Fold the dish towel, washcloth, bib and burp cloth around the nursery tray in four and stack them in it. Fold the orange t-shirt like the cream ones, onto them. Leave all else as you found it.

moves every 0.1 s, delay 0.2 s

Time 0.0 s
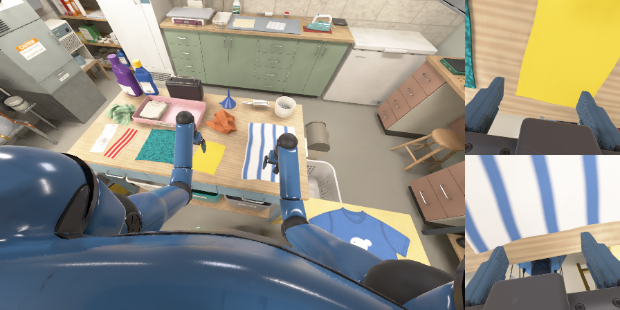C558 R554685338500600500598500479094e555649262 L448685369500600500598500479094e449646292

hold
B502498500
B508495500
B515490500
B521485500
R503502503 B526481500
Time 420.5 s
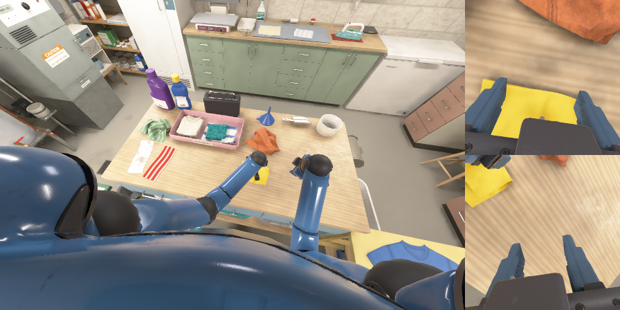C558 R576667331510590543562461568051e557655239 L535707361511590542597500476088e474648278

L500507497495502502500
L500506498495502501500
L499507497495502501500
L499506497495502501500
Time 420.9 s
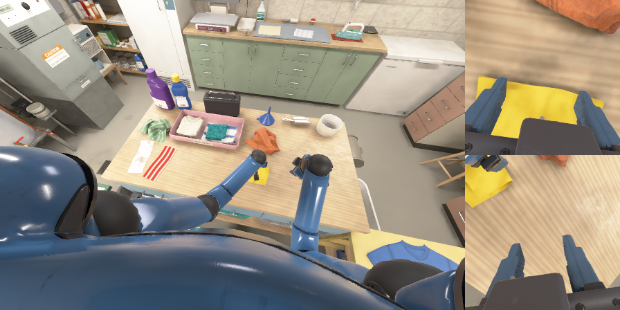C558 R576667331510590543562461568051e557655239 L535710359510593535596500473088e475647280

L500505498496502501500
L500503499497501501500
L499502499
L500501499
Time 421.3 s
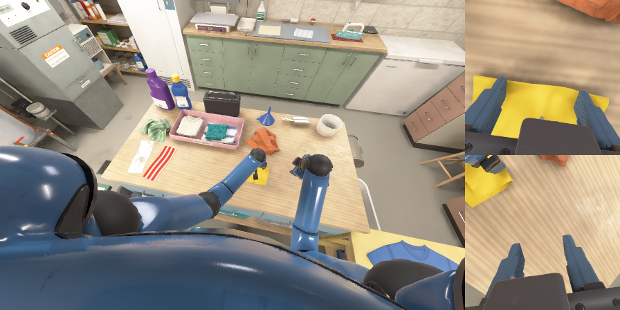C558 R576667331510590543562461568051e557655239 L535713359509595529596500471088e477646282

hold
hold
L499499498
L499500497500499500500
L499500496500498500500
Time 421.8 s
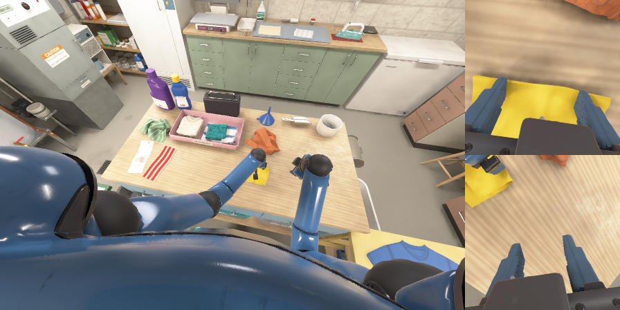C558 R576667331510590543562461568051e557655239 L535713358509595529596500471088e476646282

L499500494500498500500
L498500493500498500500
L498499494500498500500
L498499494500498500500
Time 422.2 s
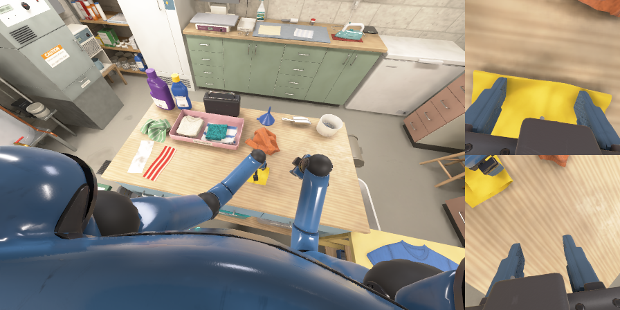C558 R576667331510590543562461568051e557655239 L534713356508595529596500473088e475647280

L498500494500498500500
L498501494500498500500
L499500495500498500500
L499500495
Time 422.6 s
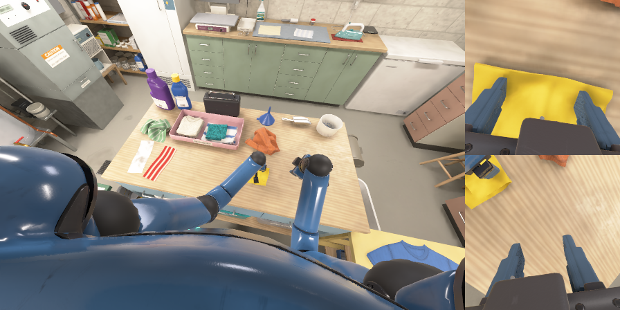C558 R576667331510590543562461568051e557655239 L533713353507595529597500477088e474648278

L499500496500499500500
L499500497
hold
hold
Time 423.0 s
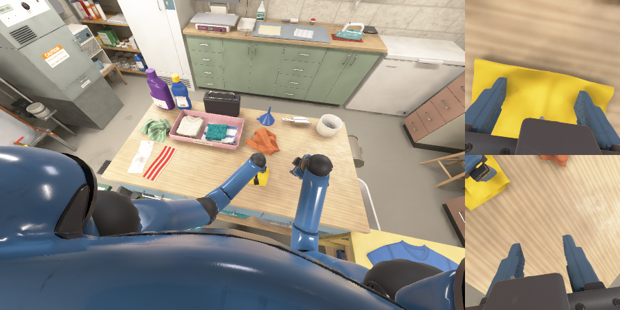C558 R576667331510590543562461568051e557655239 L533713352507595529598500478088e474649277

hold
L500489500
L500480500
L500486500499504500500
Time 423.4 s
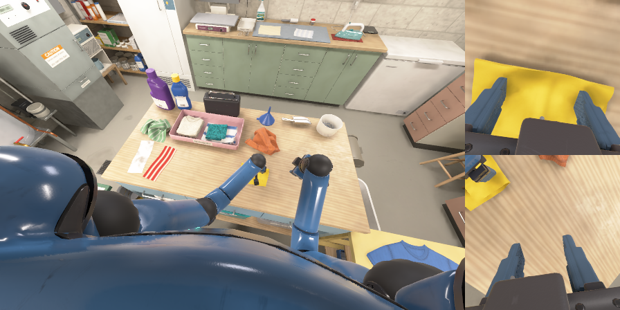C558 R576667331510590543562461568051e557655238 L533710351507595530598500478088e473649277

L500495499498508501500
L500499498498511502500
L499499497498512502497
L498500496498513502500
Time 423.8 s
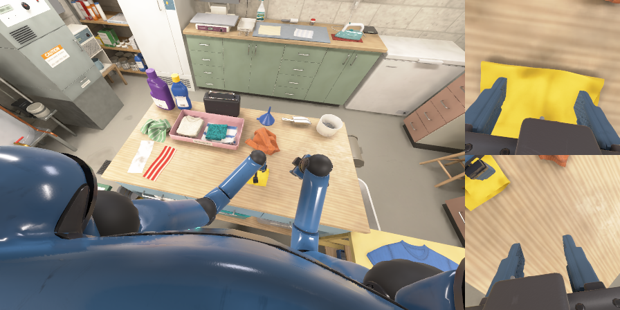C558 R576667331510590543562461568051e557655239 L533707351509596527595501467088e473649277

L498500495498514502500
L498499494497514502500
L497499493497515502500
L497500492497516502500
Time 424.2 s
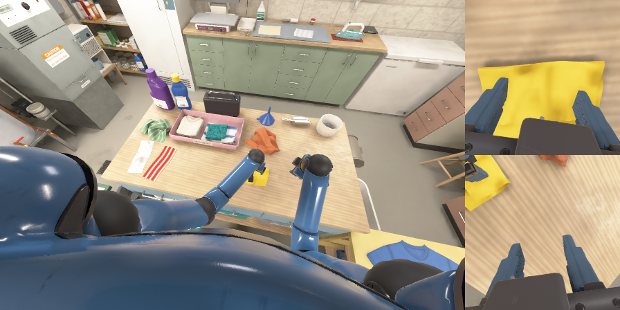C558 R576667331510590543562461568051e557655239 L532707348511597520584502446085e472649277

L496500491497516502497
L496500491497516502500
L496500492497517502500
L497500492497517503500
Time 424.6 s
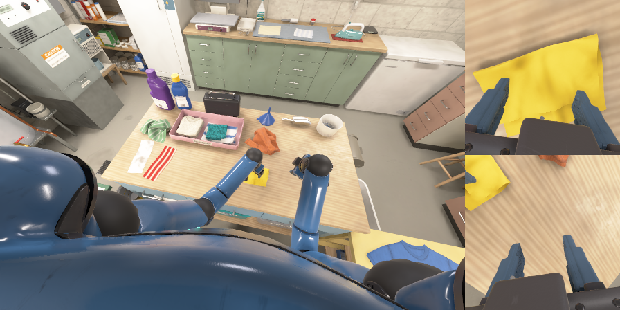C558 R576667331510590543562461568051e557655239 L530707345512598513567501426082e471649277

L497500492497517503497
L498500493498517503500
L498500494499517502500
L499500495499517502500
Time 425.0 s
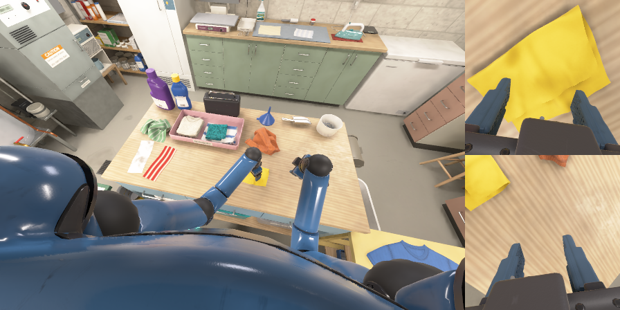C558 R576667331510590543562461568051e557655239 L529707342511599507548501412079e471649277

L498500495500517503497
L498500495500517503500
L499501496500516503500
L499501497500516503500
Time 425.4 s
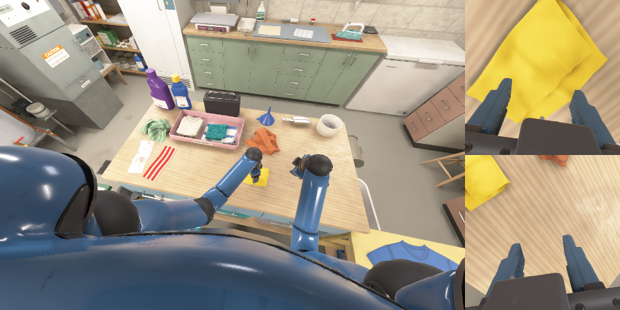C558 R576667331510590543562461568051e557655239 L528708339508600503520502402076e471649277

L498501497500515503497
L499501497500515503500
L499501497500514502500
L499502498500513502500
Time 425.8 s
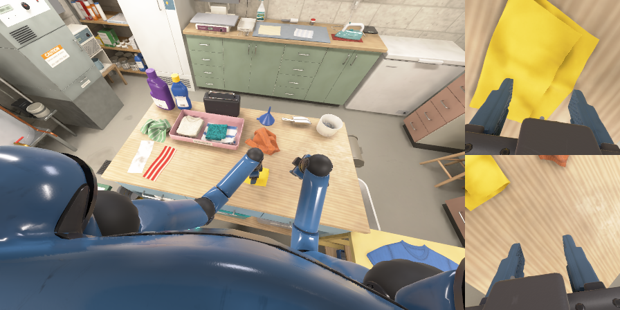C558 R576667331510590543562461568051e557655239 L528708338504600502499502400073e472649277

L499502498500513502497
L500502499500512502500
L500503500500510502500
L500510500
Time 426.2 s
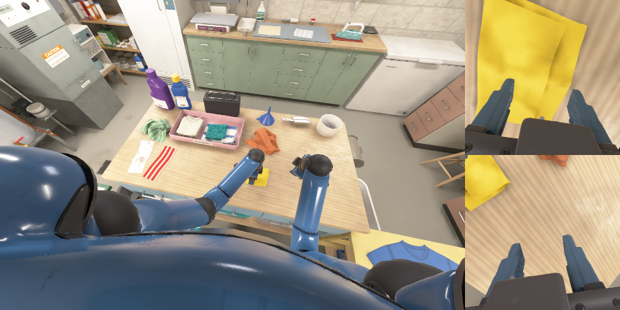C558 R576667331510590543562461568051e557655239 L528709337502600501479502402070e473649277

L499517499
L499512499501500500500
L500504500
L500501500500500500500
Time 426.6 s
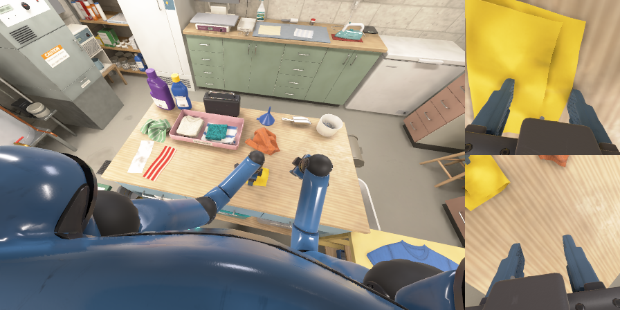C558 R576667331510590543562461568051e557655239 L528714337501600502474502403070e473648278

hold
hold
hold
L500501500500500500496
L499502499
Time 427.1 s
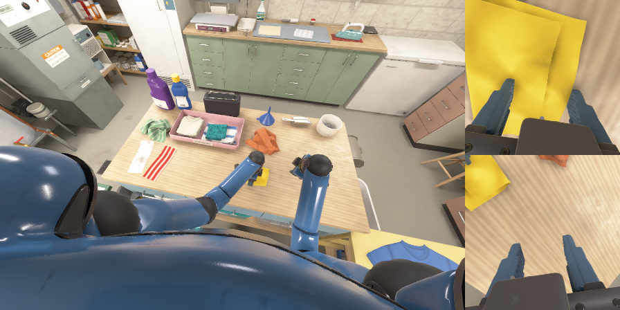C558 R576667331510590543562461568051e557655239 L528714337501600502474502403070e473648278

L499502498500500500491
L499501498
L499501498501500500497
L499502497
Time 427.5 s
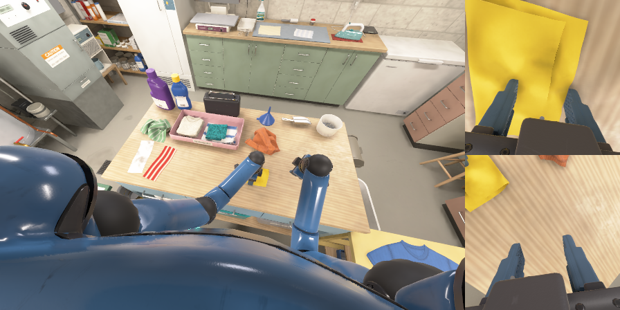C558 R576667331510590543562461568051e557655239 L528714337501600501474501403058e473648278

L499502497500500500496
L499502497
L499502497500500500496
hold
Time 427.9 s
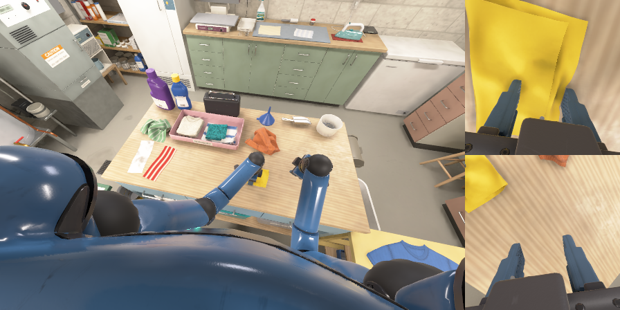C558 R576667331510590543562461568051e557655239 L527714336501600502474502403053e473649277

L499502498500499500496
L498502497
L498502497500500500497
L498502497
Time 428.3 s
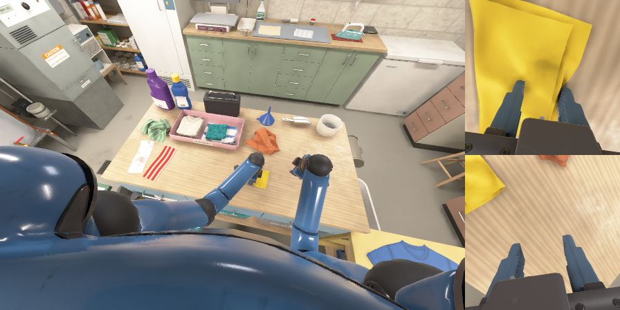C558 R576667331510590543562461568051e557655239 L527714335501600502474502403042e472649276

L499502497
hold
hold
hold
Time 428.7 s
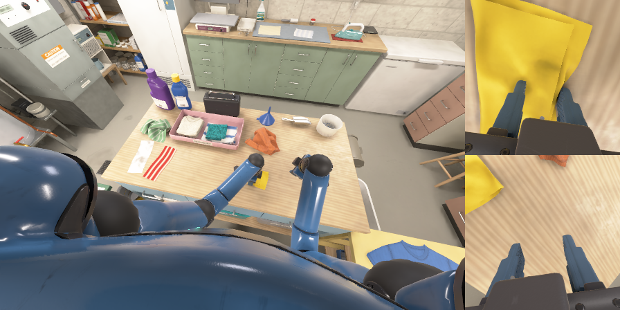C558 R576667331510590543562461568051e557655239 L527714334501600502474502403042e472649276

R497502499500502502497 L499492498500500500503
R495504498501504503500 L498482497500499499504
R493505498502504503500 L499480498500497497500
R492506498502504504500 L499483498500496495505
R491507497503504504500 L497485497500494492500
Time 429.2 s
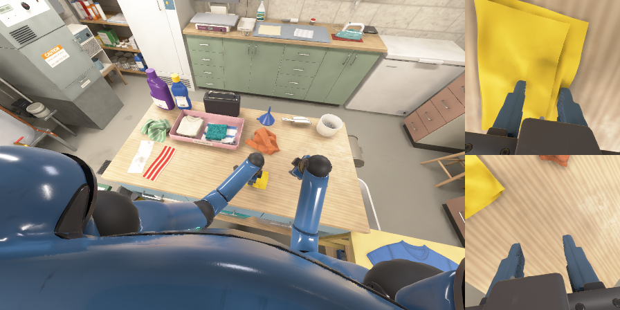C558 R574668331509590543566462565051e556655236 L526709333502600502475502403042e470650274

R491508497503505504500 L494486498500492491500
R491508497503506505500 L492487498499492490500
R490509497503506505496 L490488498499492489500
R490509497503506505500 L487489499500491488500
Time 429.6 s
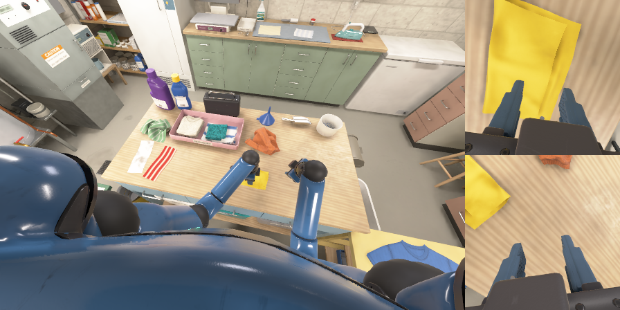C558 R570672330506588546572464559048e556655231 L525703333514599503486505401047e464652270

R490509496503506506500 L485490499500490488500
R489510496503506506500 L484490498499490488500
R488510496503507506497 L484490499499490487503
R488510496503507506500 L486489499500490487500
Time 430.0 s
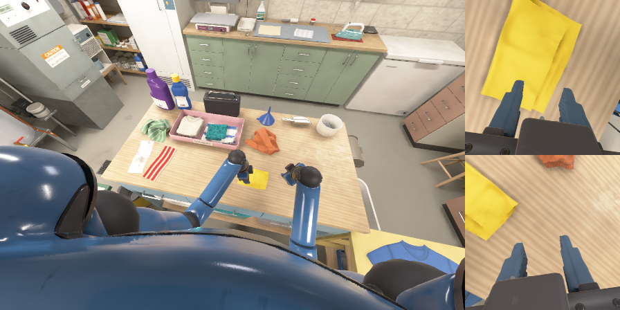C558 R566676328503587550581468550044e555655225 L519698332531595505501505400047e456654262

R489510497504507506500 L488488499500490487500
R489511497504507506500 L491488499500489487500
R489510496504507506496 L495487499501489488500
R489510496504507507500 L499485499503490488500
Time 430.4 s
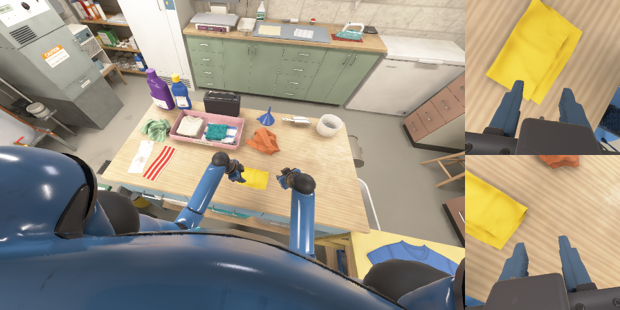C558 R560681327501584555589474538041e555654218 L512692332551585512520502402050e450655252

R489510496503507507500 L501484500504489488500
R489510496503507506500 L503483500505489489500
R489510496503506506497 L504483500506490489500
R489509497504506506500 L505483499506490489500
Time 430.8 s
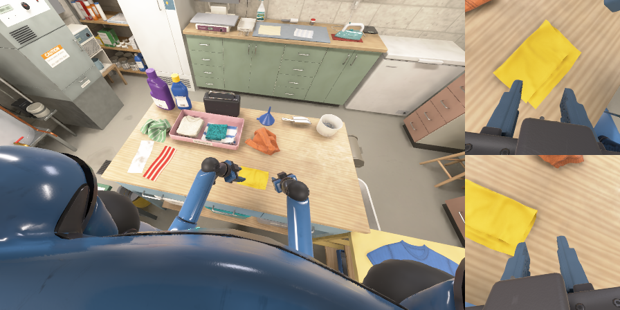C558 R556685325499581558594481528037e555653212 L512686332561576524535502406050e446655243

R489509497504506505500 L505483499506489489500
R490509497503506505500 L506483499506490490500
R491509496503506505500 L507483499505491490500
R491508497503506505500 L508484499505491491500
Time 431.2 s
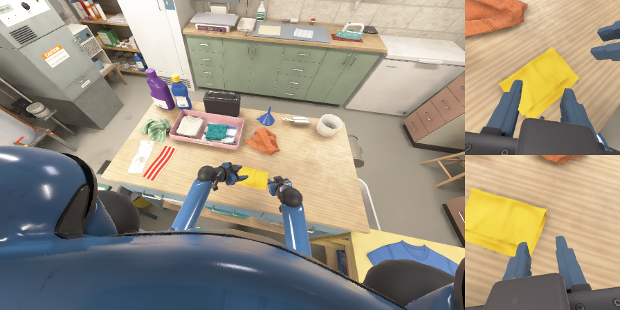C558 R551690324498578563598488517034e557652207 L514678331567562541550504413050e441653235

R492507498502505505497 L508485499505492492500
R493507498502504505500 L509486499504493492500
R493507498502504504496 L509488499504493492500
R493506498502504503500 L508489499504493493500
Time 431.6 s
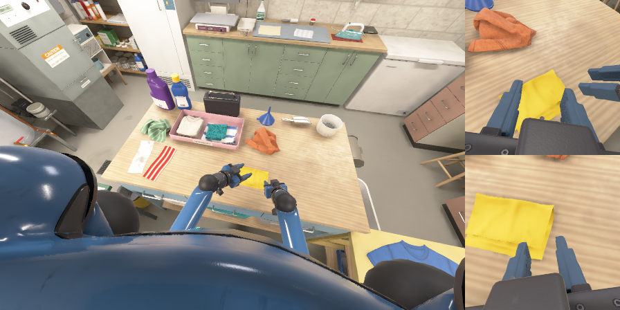C558 R547693323498575566600495509034e559651204 L518671331568550554561502421050e437651231

R495504498502504503500 L507490499503495495500
R497502499 L504493499501497497500
R499501499
L500500500
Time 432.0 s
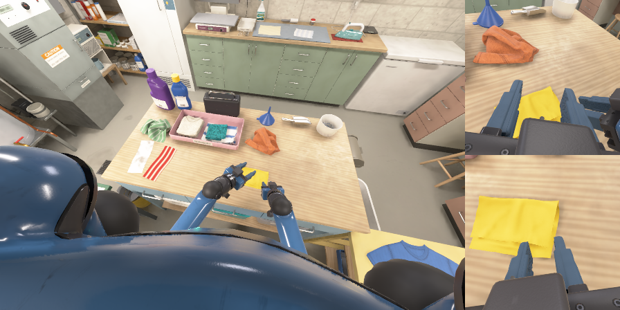C558 R545696322498573568600500502030e561651203 L521667330567541562568500427050e433651231

hold
hold
hold
R498502502500501500500
R496505503500503500500
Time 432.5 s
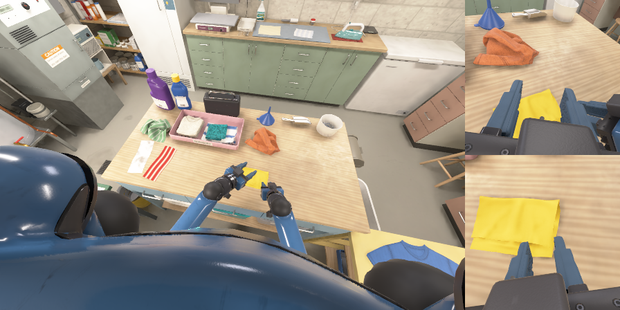C558 R544696322498573568600500503030e561651203 L521666330567541562568500427050e433651231

R494507504499504500500
R494508505499505500500
R494510505499505500500
R494511504499505500500
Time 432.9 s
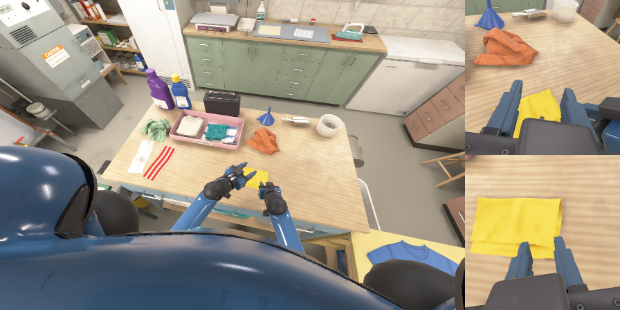C558 R542699323502574567600500497030e562652207 L521666330567541562568500427050e433651231

R495511503499506500500
R496512502499506500500
R498512501499506500500
R499512501499505500500
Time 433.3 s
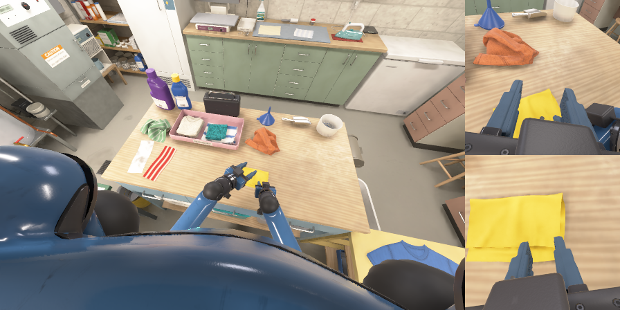C558 R540704325508575566599500488030e562653211 L521666330567541562568500427050e433651231

R500513500500503500500
R500512500
R500511500
R500509500
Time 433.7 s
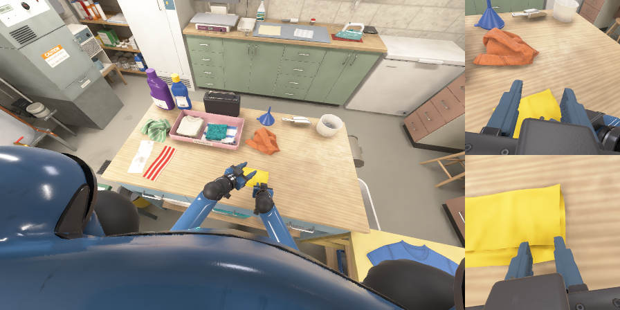C558 R540710325512575565598500483030e562653213 L521666330567541562568500427050e433651231

R500505499
hold
hold
R500501500499500500490
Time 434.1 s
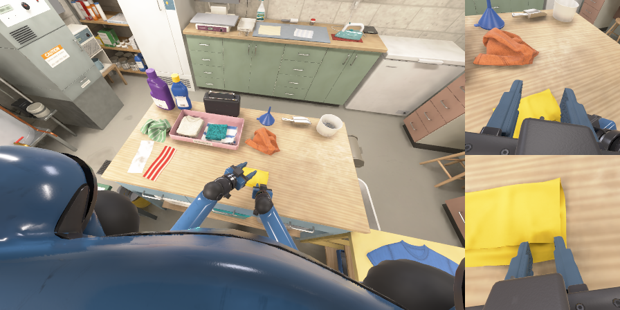C558 R540712325512575565598500483030e562653214 L521666330567541562568500427050e433651231

hold
hold
hold
hold
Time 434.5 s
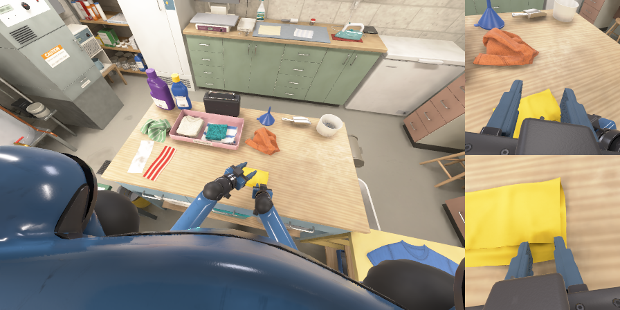C558 R540712325512575565598500483021e562653214 L521666330567541562568500427050e433651231

hold
R500501500500500500490
R500501500500500500490
hold
hold
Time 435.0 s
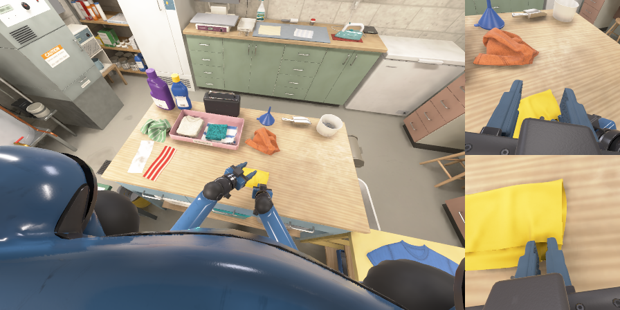C558 R540712325512575565598500483010e562653214 L521666330567541562568500427050e433651231

R500501500500500500495
R500501500500500500495
R500501499499500500495
hold
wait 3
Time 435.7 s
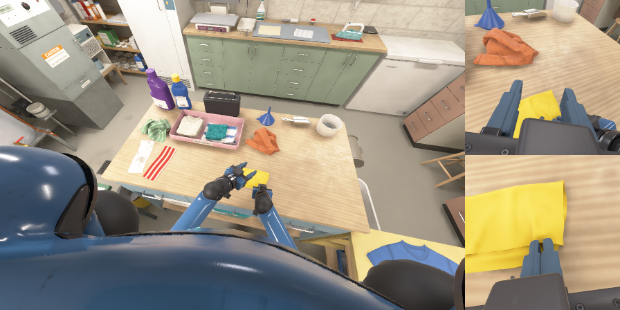C558 R540712325512575565598500482003e562653214 L521666330567541562568500427050e433651231

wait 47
R502496501500499500500 L497499499
R504492501499498500500 L493499497
R504489502 L491499497501499500500
R504487502500498500500 L490498496
R504486502499498500500 L489498495500499500500
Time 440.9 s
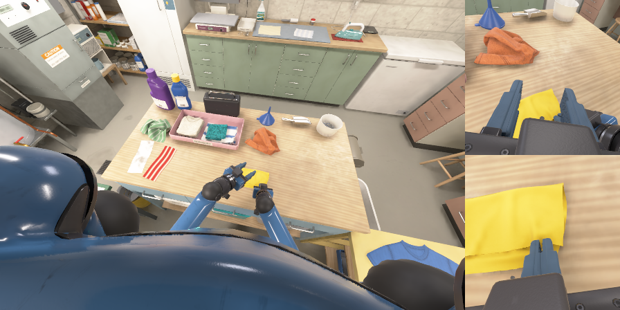C558 R541710325511576564599500484003e561653213 L519666329567541563569500427050e432650229

R505485503499498500500 L489499496
R505484504499497500500 L490499497500498500500
R505483504499497500500 L491499496
R505482504499498500500 L493499496500499500500
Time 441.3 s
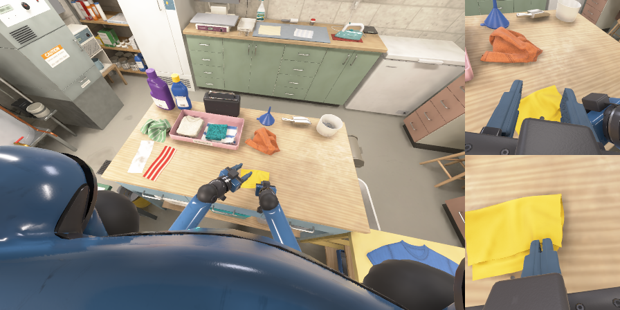C558 R543703327508576564599500487003e561653213 L515665328566540564570500428050e430648224

R505482504499498500500 L495499497500498500500
R505481505499497500500 L497499498
R506481506499496500500 L499499498501499499500
R506480507499496500500 L500500498501499499500
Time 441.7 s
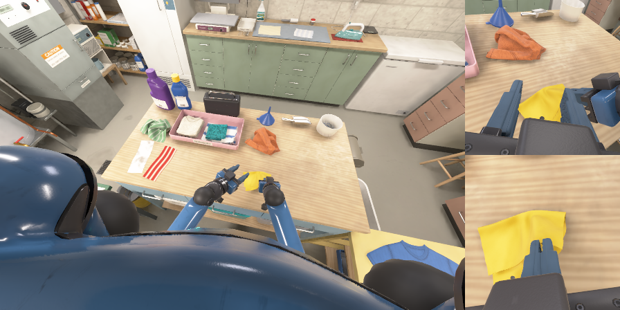C558 R545695328506578563600500491003e559654214 L512665326564540566572500430050e429647222

R506480508499496500500 L501501498500499499500
R506480509499496500500 L502500498501499499500
R506480510498496500500 L503500498501498499500
R505480511498496500500 L503500498
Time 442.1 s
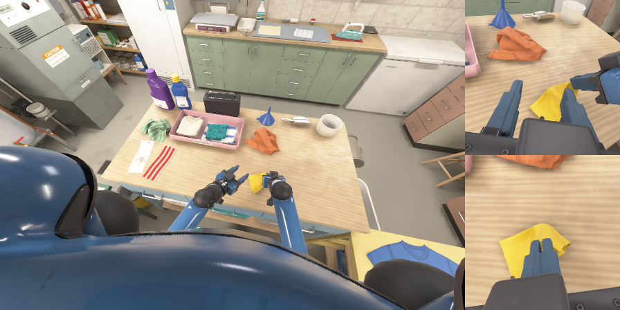C558 R548687332501578562600500498003e557654218 L512665325563539567573500431050e427647222

R506480510499496500500 L503500498501499499500
R506479510499496500500 L504500498501499499500
R505479510499496500500 L505500499501498499500
R504480510499496500500 L506500499501498500500
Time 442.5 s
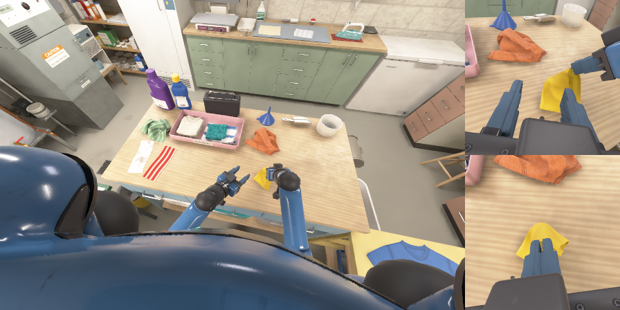C558 R550677336498580560600500504003e556655226 L513665324562537569574500433050e425646223

R504480509499496500500 L506500499501497500500
R503479508499497500500 L506499499501496499500
R501479507499497500500 L508499499501496499500
R500480507499497500500 L509499499501496500500
